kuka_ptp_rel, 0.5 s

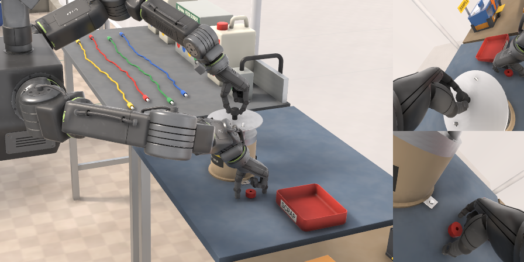R joints 99 54 -120 106 51 -47 71, 565 -247 14, 0 1 -100, 100 0 0, 42, tips 13 2 105, 13 76 105, 6 37 58, -8 34 52, -18 33 47. L joints 118 4 -117 78 96 -45 48, 580 -99 179, 0 0 -100, -87 49 0, 8, tips 13 -25 104, 13 -53 104, 5 -37 59, -8 -34 52, -17 -33 47. Torso joints 679. Base. Camera -125 -1529 836, 35 84 -41, 93 -37 2

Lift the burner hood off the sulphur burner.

R: PTP_REL {A1 4.49, A2 1.38, A3 1.49, A4 1.87, A5 5.67, A6 -3.29, A7 -4.15}
R: GRIP(49.5)
R: SET_middle({middle_x 0.0, middle_y 0.3, middle_z 1.8})
R: SET_ring({ring_x 0.1, ring_y -0.3, ring_z 1.9})
R: SET_little({little_x 0.6, little_y -0.2, little_z 3.2})
L: PTP_REL {A1 0.80, A2 0.18, A3 1.20, A4 -0.63, A5 1.29, A6 -1.47, A7 -1.35}
L: GRIP(0.0)
L: SET_middle({middle_x 0.1, middle_y -0.1, middle_z -2.9})
L: SET_ring({ring_x 0.0, ring_y 0.2, ring_z -2.6})
L: SET_little({little_x -0.7, little_y -1.1, little_z -2.7})
